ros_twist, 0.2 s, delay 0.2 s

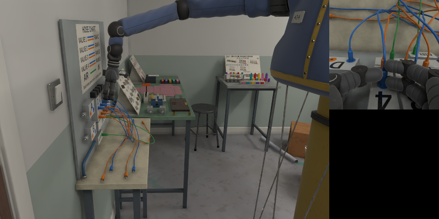R 850 -570 223, 16 0 -99, 19 98 3, 3, tips 0 -14 159, 15 10 161, -15 13 161. Base. Camera 870 773 606, -22 -92 -32, -97 23 1

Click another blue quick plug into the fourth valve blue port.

twist: {linear: {x: 0.005, y: 0.000, z: 0.001}, angular: {x: 0.00, y: 0.00, z: 0.00}}
gripper: {position: 0.000}
thumb: {thumb_x: 0.000, thumb_y: 0.000, thumb_z: 0.000}
index: {index_x: 0.000, index_y: 0.000, index_z: 0.000}
middle: {middle_x: 0.000, middle_y: 0.000, middle_z: 0.000}
cmd_vel: {linear: {x: 0.000, y: 0.000}, angular: {z: 0.00}}
